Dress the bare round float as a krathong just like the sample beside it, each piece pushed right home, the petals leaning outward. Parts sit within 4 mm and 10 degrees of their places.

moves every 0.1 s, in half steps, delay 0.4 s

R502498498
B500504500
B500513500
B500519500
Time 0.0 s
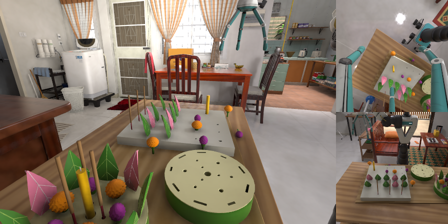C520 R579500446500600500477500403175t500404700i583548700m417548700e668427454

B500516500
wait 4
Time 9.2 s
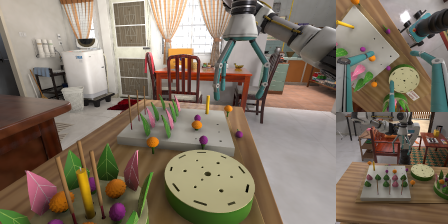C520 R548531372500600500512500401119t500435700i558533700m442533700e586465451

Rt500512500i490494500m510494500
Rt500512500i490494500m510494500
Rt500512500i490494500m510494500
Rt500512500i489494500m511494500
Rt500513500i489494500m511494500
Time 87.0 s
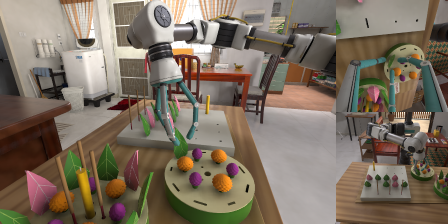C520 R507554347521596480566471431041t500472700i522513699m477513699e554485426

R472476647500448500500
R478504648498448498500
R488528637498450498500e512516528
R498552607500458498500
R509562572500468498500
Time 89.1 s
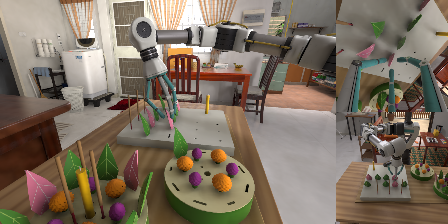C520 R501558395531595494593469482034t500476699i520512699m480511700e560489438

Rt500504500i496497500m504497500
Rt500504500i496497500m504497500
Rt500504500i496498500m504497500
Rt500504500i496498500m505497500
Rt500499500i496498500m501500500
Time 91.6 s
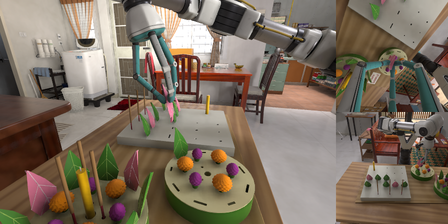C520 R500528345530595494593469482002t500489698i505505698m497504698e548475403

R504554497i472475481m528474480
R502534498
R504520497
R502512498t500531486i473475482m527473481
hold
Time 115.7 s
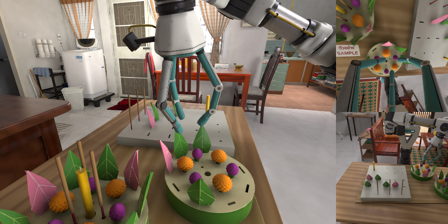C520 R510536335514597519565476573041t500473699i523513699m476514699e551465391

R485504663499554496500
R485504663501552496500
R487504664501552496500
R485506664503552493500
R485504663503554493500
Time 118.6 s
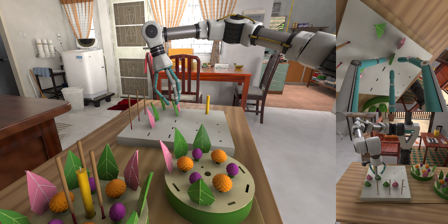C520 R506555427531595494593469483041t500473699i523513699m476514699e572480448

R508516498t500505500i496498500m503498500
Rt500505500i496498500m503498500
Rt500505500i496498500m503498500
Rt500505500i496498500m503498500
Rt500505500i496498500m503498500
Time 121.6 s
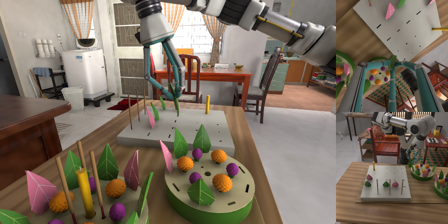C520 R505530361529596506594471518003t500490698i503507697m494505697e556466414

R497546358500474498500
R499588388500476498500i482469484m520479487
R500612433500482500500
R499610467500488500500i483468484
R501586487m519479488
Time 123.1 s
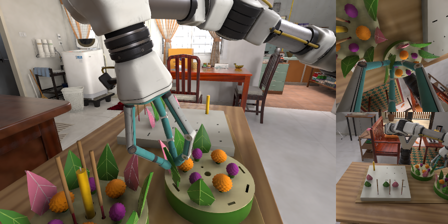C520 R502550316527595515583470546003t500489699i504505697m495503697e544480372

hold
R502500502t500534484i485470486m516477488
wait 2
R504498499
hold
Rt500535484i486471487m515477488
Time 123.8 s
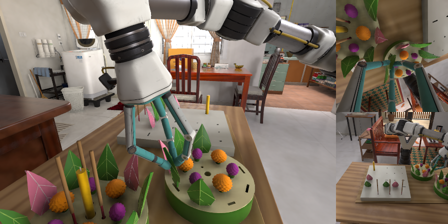C520 R502551317527595515583470546003t500488699i503505697m494503697e544480372

R502498498
hold
hold
hold
R504500499500496500500
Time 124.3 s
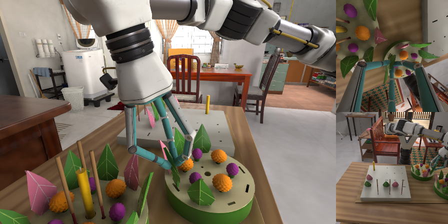C520 R503551317527595515583470546003t500488699i503505697m494502697e544480372

R504500499498492500500
R504502499496488499500
R504502499494486499500
R504504499494486499500
R504504499494486499500
R504506499496490501500
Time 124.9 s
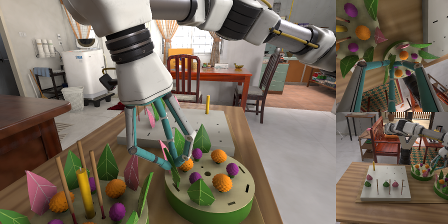C520 R503551317526595515583470547003t500488699i503505697m494502697e544480372

R502508500
R502510498e499502494
R502510498
hold
hold
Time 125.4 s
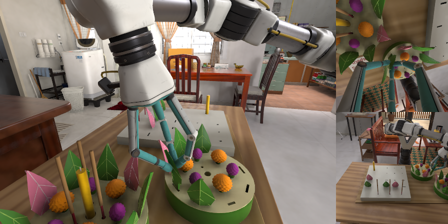C520 R503552317526596513578471556003t500488699i503505697m494502697e544480374

hold
hold
hold
R502508500
R502516500
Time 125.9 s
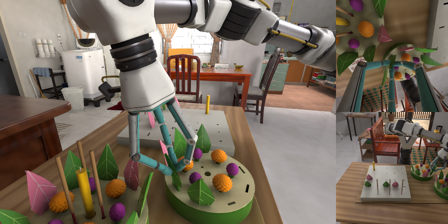C520 R503554317525596513577472557003t500488699i503505697m494502697e544480374

R502520500
R502520500
hold
hold
Rt500536483i487472488
R502504498
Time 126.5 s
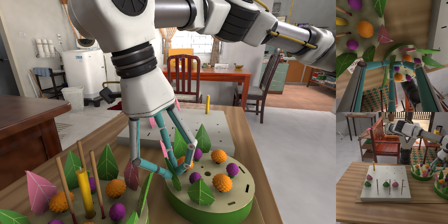C520 R503556317525596513577472557003t500488699i503505697m494502697e544481374

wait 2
R502502500t500519493i491489495m509489495
Rt500499500i500500501m500500501
R502500500i501500500m499500500
R504498499t500498500i502500500m499500500
Rt500499499i502500499m498500499
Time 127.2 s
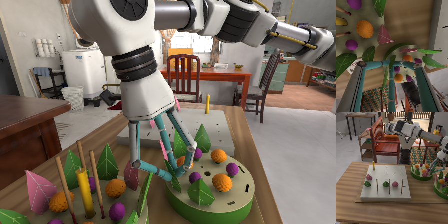C520 R503557317525596513577472557003t500489698i503505697m494503697e544482374

Rt500498500i503501500m498501500
R502494498t500497500i504501500m497501500
R502488498i503501500
R495468495t500499500i505502501m497502501
R490446492i505501501m496503501
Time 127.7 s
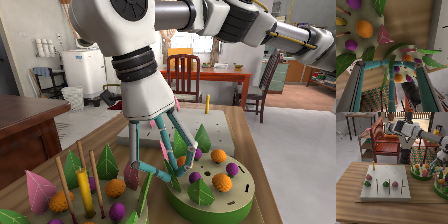C520 R503557317525596513577472557009t500485698i505507697m492504697e544482375

R483428489t500500501i506501502m496503502
R483424487
R488444490m498501501
R494468493i501500500
Ri501500500
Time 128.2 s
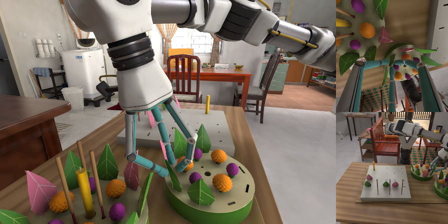C520 R501552316525596513577472557018t500483699i512508698m487507698e544480373

hold
hold
hold
R498478502t500495500i505503500m495503500
R494458511500502500500t500490500i509505500m491505500
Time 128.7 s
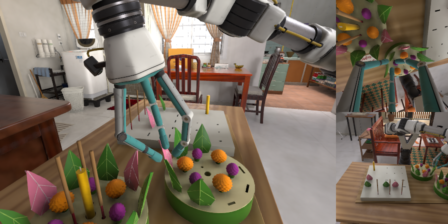C520 R499543315525596513577472557022t500483700i515509699m485509699e545478368

R494448548500506500500
R497454591500512500500
R501474633500520502500m499501500
R509492658500526502500
R515504667500530502500e519478659
R517510668502532500500
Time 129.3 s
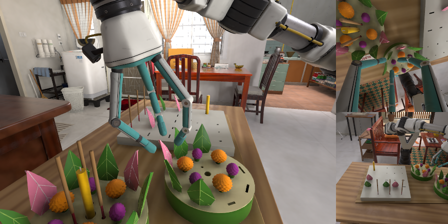C520 R498538318525596513578472556041t500473700i523513699m477513700e546476368

R517512668502534500500
R517512668502534500500
R515512669502532500500
R515512669502532498500
R516512666502532498500e549514606
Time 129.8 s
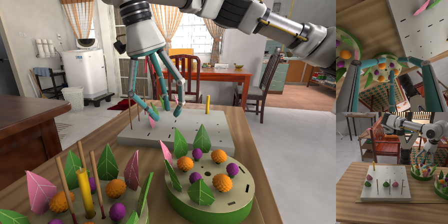C520 R499537350526596508588473540042t500473700i524514699m476514700e549470398

R516514666504534497500e553512595
R516514666504534497500
R516512666504532497500
R515512667504532497500
R515512669504532497500
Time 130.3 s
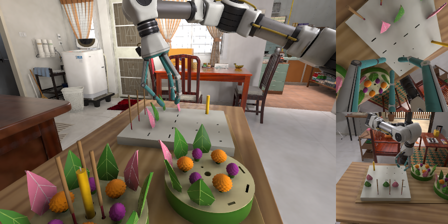C520 R502540385528596502594472518042t500473700i524514699m476514700e559471425

R516514666504532497500
R517520660504528497500
R521534637504522497500e528526537
R524546605504516499500
R524548565
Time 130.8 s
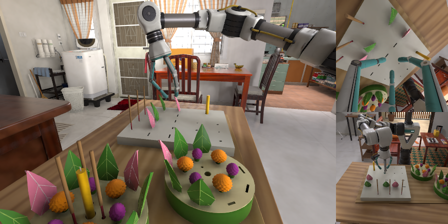C520 R504543419530595497595470495042t500473700i524514699m476514700e569474442

R519540533
R515530511
R509520502
R506510499500500500500
hold
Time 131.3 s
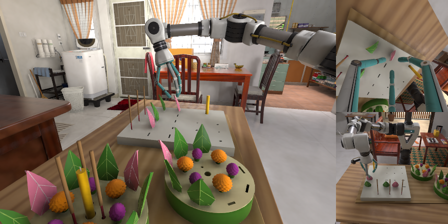C520 R508551442530595494593469482042t500473700i524514699m476514700e576479451

hold
hold
hold
hold
R501496496
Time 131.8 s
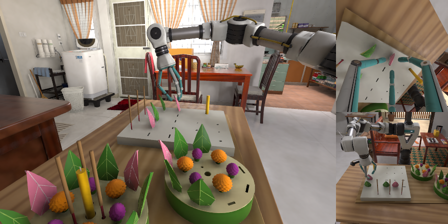C520 R510555444530595494593469482042t500473700i524514699m476514700e578481453

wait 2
R505510497t500506500i496498500m504497500
R509522496
R514528497t500506500i496498500m504497500
R512524498t500506500i496498500m504498500
R508514498t500505500i496498500m504498500
R505506497t500506500i496498500m504498500
Rt500506500i496497500m504498500
Rt500505500i496497500m504498500
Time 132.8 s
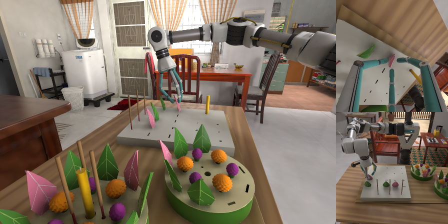C520 R511558443530595494593469482031t500479700i520512699m480511699e578482454

Rt500506500i496498500m504498500
Rt500506500i496498500m504498500
Rt500501500i499500500m504497500
Rt500506497i492494497m508495497
Rt500518492i478486490m522486490
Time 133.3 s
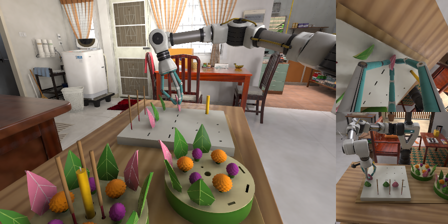C520 R511560443530595494593469482016t500488700i514508699m487508699e579483455

R502494498t500530486i466479481m533480481
R502482498t500532485i468477481m532478481
R502464498t500533484i473476483m528478482
R503444495t500532485m526477483
R503428487500496500500t500531486i474475483m526476483
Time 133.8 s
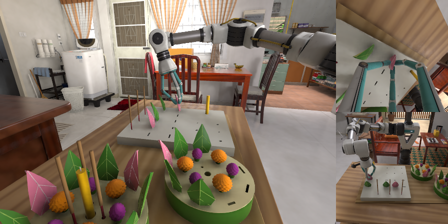C520 R511560443530595494593469482005t500491699i506507698m495506698e579483455

R506410462498488502500i475474483
R510398432497478505500
R518404392496462509500i475473483m525475483e509450484
R524422362496450511500e506450480
R526446341494440511500i476473484m524475484
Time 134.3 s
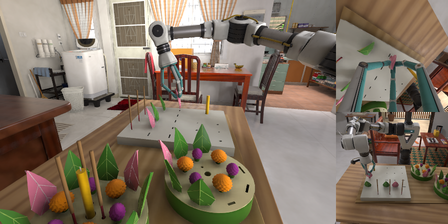C520 R511551443530595494594469483003t500491699i505507697m496506697e580480454

R528462331494434511500
R527472329494430511500t500532485i477472484m523475484
R529474326496430511500e471472457
R529476326498430511500e464466444
R529476326500430508500i479472485m522475485
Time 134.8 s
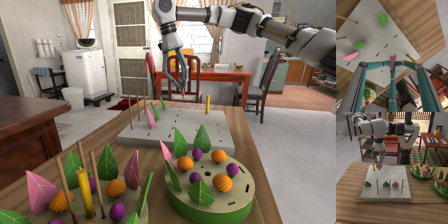C520 R514535419524597500596476513003t500491699i505507697m496506697e581470451

R529476326499430506500
R529476326501430506500
R529476328503428505500i480472485m521475485e447472403
R529476328503428505500e448470390
R529478328505428503500i481471486m520475486e450472378
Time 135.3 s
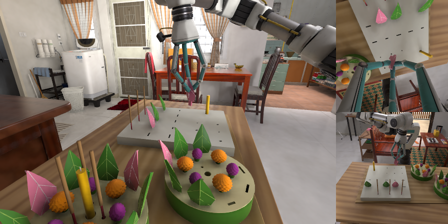C520 R519531385515598509580483558003t500491699i505506697m496505697e575463441

R529478326506430501500e454474367
R527480327508430500500t500534484m519475486
R529482326510430500500
R529494328512430498500i482471486m518475487
R528514333512430498500
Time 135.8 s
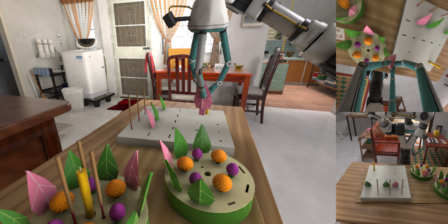C520 R524526351505598517542482589003t500490699i505506697m496504697e564456419

R525556356514436497500i483471486m517475487
R521594385512442498500e476538386
R513614428510456498500i484471486m516475487
R509614463505470497500
R503592487m516474488
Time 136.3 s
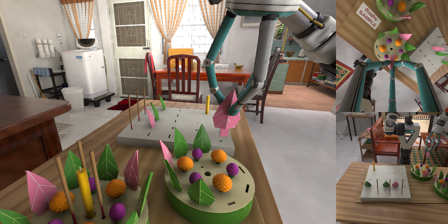C520 R529525317496597525495474597003t500490699i505505697m496504697e557453387

R504566497500492500500
R502540500i484472487m515473488
R504524499
hold
R502504500
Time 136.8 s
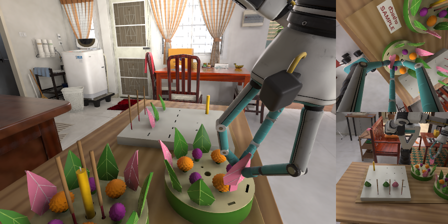C520 R530546305491595530470469590003t500489699i505505697m496504697e552462371

hold
hold
hold
hold
hold
R502500500
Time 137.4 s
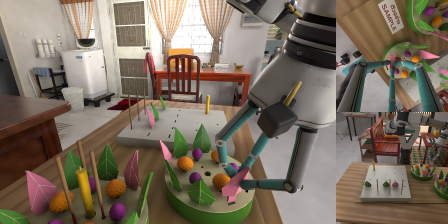C520 R531550305490595529470469590003t500489699i505505697m495503697e551464371

hold
hold
R502498500
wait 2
R502500502500498500500
R505504503500494500500
R507506505498492498500
R507506505498492498500
R505508503
R502510502
R502514500t500536483i485472487
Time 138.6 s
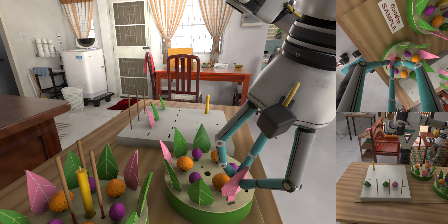C520 R531551306490595529468469590003t500489699i505505697m495503697e551464372

R502516500
R502518498
R502518498
R502518500
R502518500
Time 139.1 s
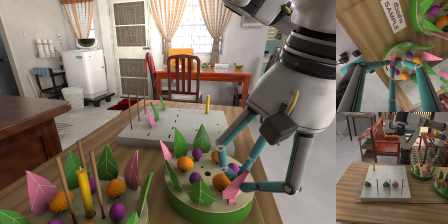C520 R531553307490596527465471589003t500489699i505505697m495503697e550465373

hold
hold
R502504500
hold
hold
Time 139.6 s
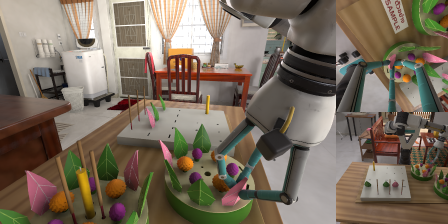C520 R531557307490596528465471589003t500489699i505505697m495503697e549467373

R502502500t500519493i491489495m509489495
Rt500499500i499500500m500500501
R502500500i501500500m499500500
Rt500498500i502500500m498500500
R502498500t500499500i502500500
Rt500498500i503501500m497501500
R502494500t500492500i510504501m488506501
R502490498t500485500i515507501m484509501
R503472493t500489500i513506501m486507501
R504450489498504500500i508504501
R502416498494514501500
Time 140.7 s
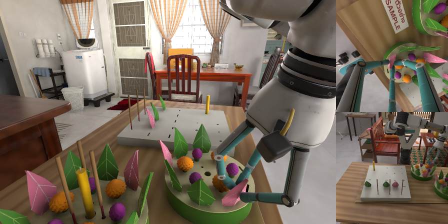C520 R531557307490596528465471589009t500485699i508507698m493505698e549468373

R492390518490526502500
R472392561484544503500e522456583
R454414604480560504500
R440446635478572503500
R434472653478578501500
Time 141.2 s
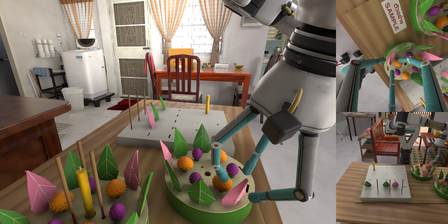C520 R532551306490596527467471590041t500472699i523514699m477513699e550465373

R433488657477580499500
R431494659479580496500
R431496659480580494500e535534636
R431496659484580491500e537532617
R431498658485580489500e535532599
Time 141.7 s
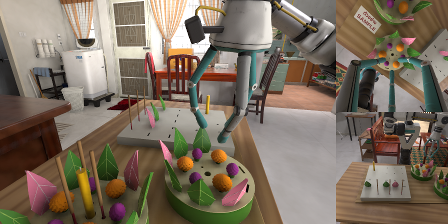C520 R523535324497599516507484599041t500472699i523514699m477513699e554459397

R431498658487580486500
R431498658488580484500
R431498659488580482500
R431498659490580480500
R431498659491580477500
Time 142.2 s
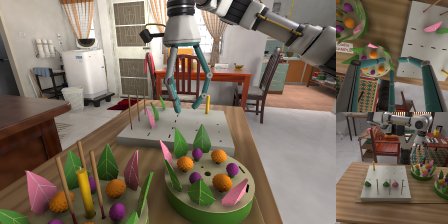C520 R509535356506600501559496581041t500472699i523514699m477513699e561465424

R431500658495578475500
R432504655497576474500
R443522639499568474500
R456542620499560478500
R471564588500548480500
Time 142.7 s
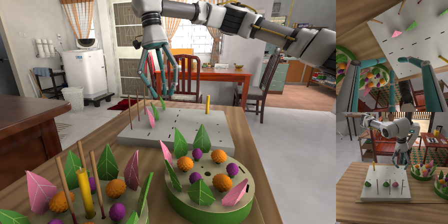C520 R495534388516598485592490537041t500472699i523514699m477513699e564474435

R490582551501534485500
R506586517502522489500e493548508
R514570497
R514548491502506498500
R510530490
